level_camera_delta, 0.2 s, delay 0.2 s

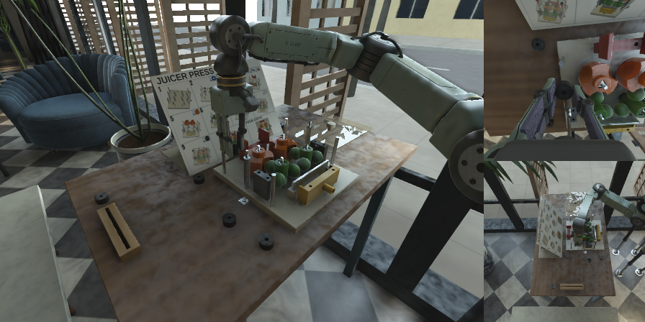R -25 290 523, 0 100 0, 81 0 58, 29. Base. Camera 422, -1 54 84, 100 1 0

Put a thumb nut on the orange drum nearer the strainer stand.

R539487527500455499491 B500500500
